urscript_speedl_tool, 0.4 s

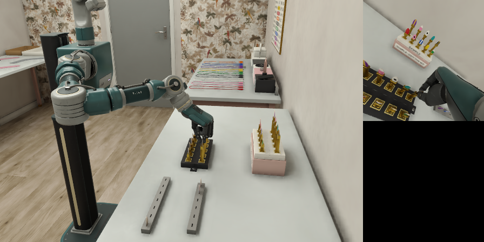R 66 471 951, 2 100 0, 97 -2 -25, 0, tips 15 38 125, 17 51 125, 6 43 71, -10 41 63, -21 39 57. Base. Camera 579, -1 39 92, 100 2 0

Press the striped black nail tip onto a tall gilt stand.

speedl(in_tool([0.000, 0.001, 0.013, 0.00, 0.00, 0.00]), a=5)
rq_move(255)
set_thumb([0.000, 0.000, 0.000])
set_index([0.000, 0.000, 0.000])
set_middle([0.000, 0.000, 0.000])
set_ring([0.000, 0.000, 0.000])
set_little([0.000, 0.000, 0.000])
set_base([0.000, 0.000, 0.000])
